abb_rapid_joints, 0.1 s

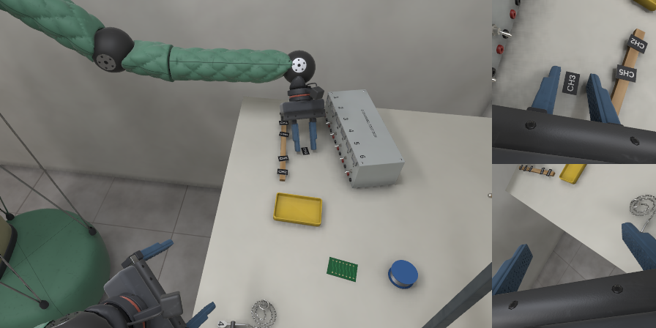R joints 6 45 5 104 -93 71 -19, 734 -462 165, 47 67 -58, 55 -73 -40, 110. L joints 48 -5 -8 44 45 -81 103, 1013 -37 18, 7 -68 -73, -100 -10 0, 33. Torso joints 773. Camera 818 -723 726, 3 66 -75, 100 -5 0
T_ROB_R: MoveAbsJ [6.3,45.3,4.8,104.2,-92.9,70.9,-18.6], vmax, fine, tool0;
T_ROB_R: g_MoveTo 110.0;
T_ROB_L: MoveAbsJ [48.4,-5.1,-8.3,44.1,44.8,-81.4,102.7], vmax, fine, tool0;
T_ROB_L: g_MoveTo 33.0;
Set_torso [773.1];

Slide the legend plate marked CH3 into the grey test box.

T_ROB_L: MoveAbsJ [48.6,-5.1,-8.4,43.4,44.9,-81.0,101.7], vmax, fine, tool0;
